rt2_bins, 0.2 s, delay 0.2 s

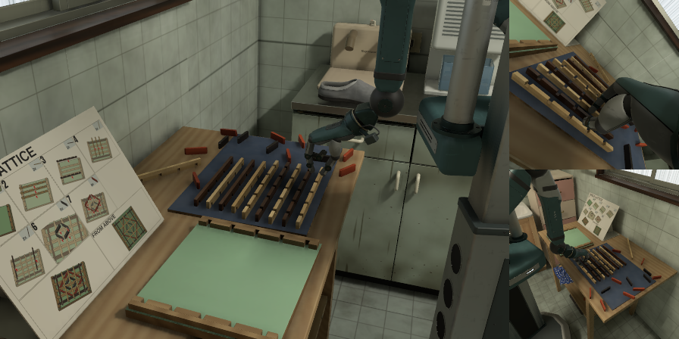R 149 412 82, 4 14 -99, 24 96 14, 4, tips 15 33 124, 16 60 125, 6 44 75. Base. Camera -1007 493 662, 89 6 -45, 7 -100 1

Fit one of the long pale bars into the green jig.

0 127 129 116 128 128 128 243 128 128 128 128 128 128 128 128 128 128 128 128
